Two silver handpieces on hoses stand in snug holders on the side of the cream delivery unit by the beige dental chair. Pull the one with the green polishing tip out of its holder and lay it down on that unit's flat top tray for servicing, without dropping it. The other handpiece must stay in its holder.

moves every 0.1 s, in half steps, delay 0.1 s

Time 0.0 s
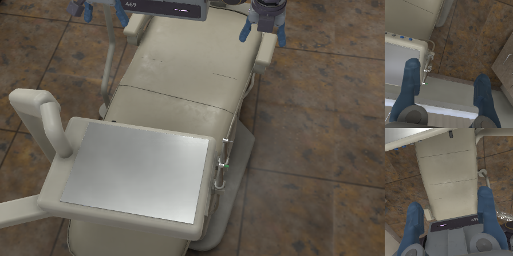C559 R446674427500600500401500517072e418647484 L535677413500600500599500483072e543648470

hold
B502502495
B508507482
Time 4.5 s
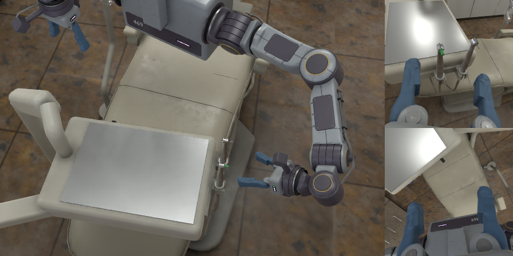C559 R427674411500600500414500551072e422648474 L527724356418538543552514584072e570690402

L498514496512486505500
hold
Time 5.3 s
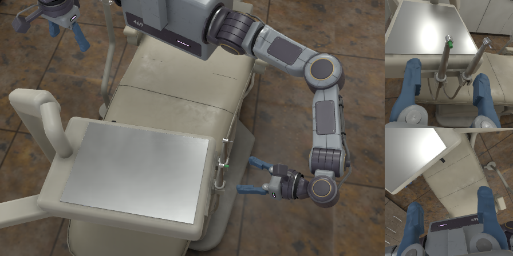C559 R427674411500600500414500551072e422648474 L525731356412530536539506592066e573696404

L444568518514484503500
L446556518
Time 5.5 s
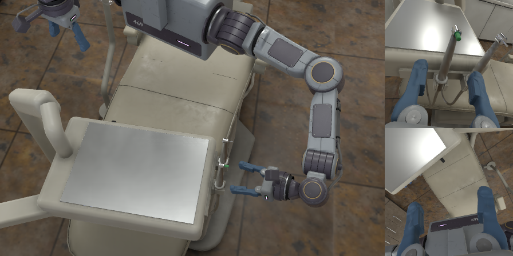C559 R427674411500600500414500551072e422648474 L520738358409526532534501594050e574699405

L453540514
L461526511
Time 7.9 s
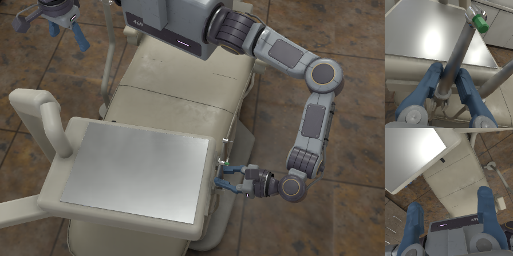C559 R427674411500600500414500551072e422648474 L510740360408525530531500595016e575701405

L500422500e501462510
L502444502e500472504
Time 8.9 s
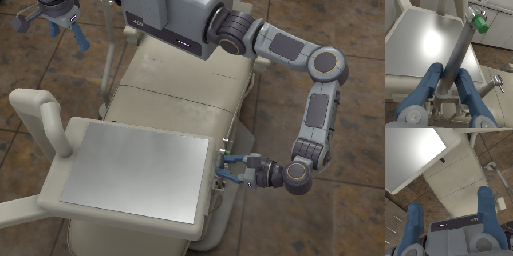C559 R427674411500600500414500551072e422647474 L510727361409529530531500595016e575693407

L473472506481502454500e436376503
L461476511482502452500e419376504
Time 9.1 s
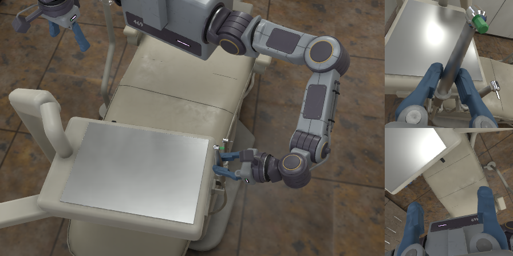C559 R427674411500600500414500551072e422647474 L509725361413542528531501595016e572684407

L451482514484502453500e409384509
L445490516484502453500e402394517
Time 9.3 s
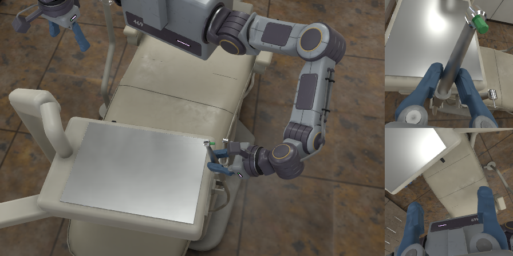C559 R427674411500600500414500551072e422647474 L505723362420554526532501595016e566674407

L440496517482502452500
L440504517482502452500
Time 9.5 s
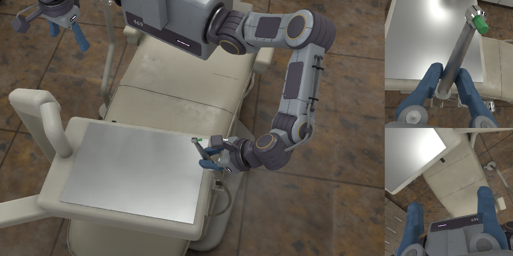C559 R427674411500600500414500551072e422647474 L501722363429566524532501595016e558665408

L442508518482500452500
L443512516482500452500
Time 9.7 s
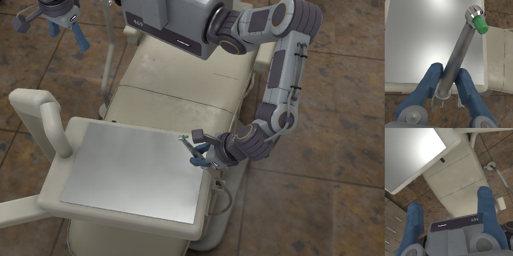C559 R427674411500600500414500551072e422647474 L496722364438576521533501594016e550658409

L445516516482500452500
L445520516482502452500
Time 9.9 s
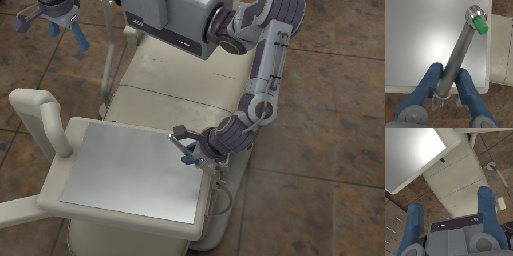C559 R427674411500600500414500551072e422647474 L491723365449585517533501594016e541652411

L447524516482502452500
L449526516480502452500
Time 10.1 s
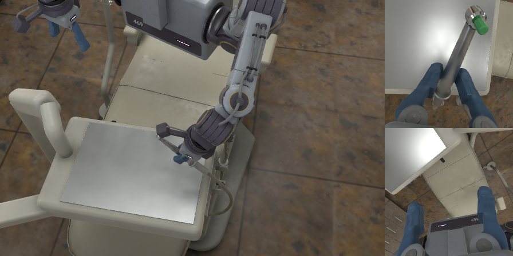C559 R427674411500600500414500551072e422647474 L486725367462591513534500594016e531649414

L451530516480502452500
L453534514480502452500
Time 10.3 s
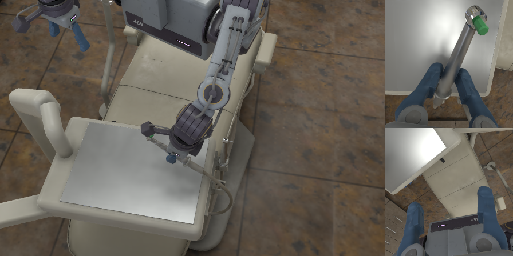C559 R427674411500600500414500551072e422647474 L482728368475596508534501594016e522647416

L457540513482502452500
L461542511482500452500
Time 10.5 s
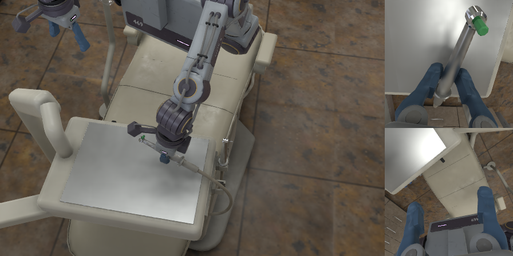C559 R427674411500600500414500551072e422647474 L478731369488599504535501594016e512647419

L467544509482500452500
L475544508482502452500e410538525
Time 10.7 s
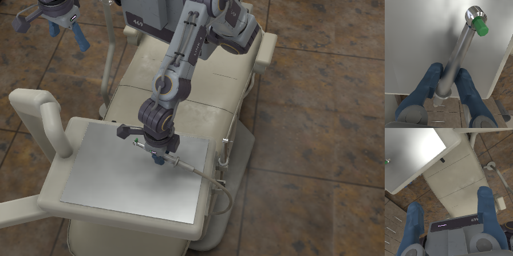C559 R427674411500600500414500551072e422647474 L475734370502600499535500594016e503649421

L483542507481502456500e424540518
L492538503486502469500e449530506
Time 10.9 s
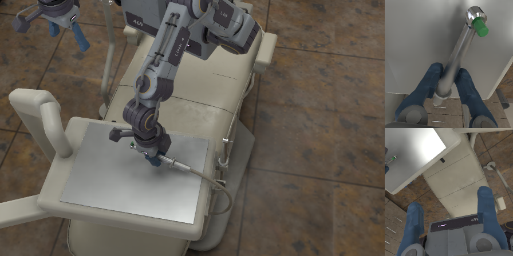C559 R427674411500600500414500551072e422647474 L473738370516599494535500594016e495652423

L496530502e472520496
L500522500e491512489
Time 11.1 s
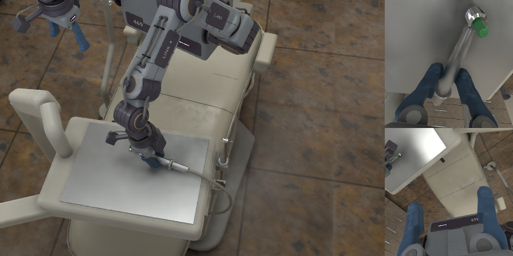C559 R427674411500600500414500551072e422647474 L472741371524596491536500593016e490655424

L500516500e499506488
L500510500e501504492
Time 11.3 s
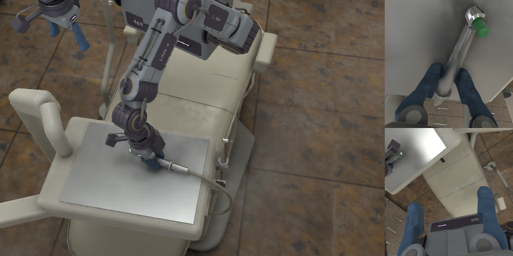C559 R427674411500600500414500551072e422647474 L472743371526596490536500593016e488656423

Le500502494
L500502500
